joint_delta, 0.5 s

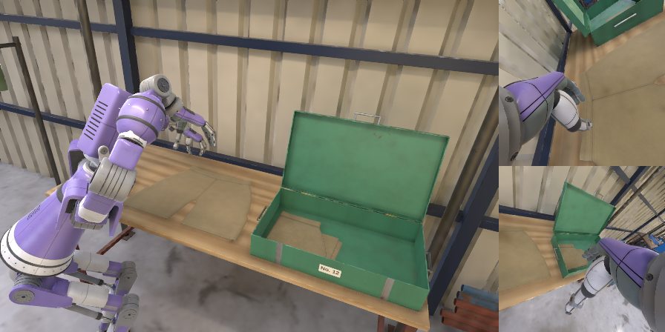R joints 12 137 79 88 111 -100 45, 446 -190 500, 0 0 -100, 100 0 0, 96, tips 15 -12 123, 21 106 124, 4 106 125, -13 107 122. L joints 121 75 -70 89 97 -69 -13, 564 394 169, 0 0 -100, -90 44 0, 43, tips 15 -18 124, 21 -76 125, 4 -76 125, -12 -77 122. Torso joints 264. Base. Camera 266 -1136 947, 33 81 -48, 93 -35 4

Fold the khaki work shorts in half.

R501501500499500499499500 L431475456296635549191501t500500500i500500500m500500500r500500500 B500500500
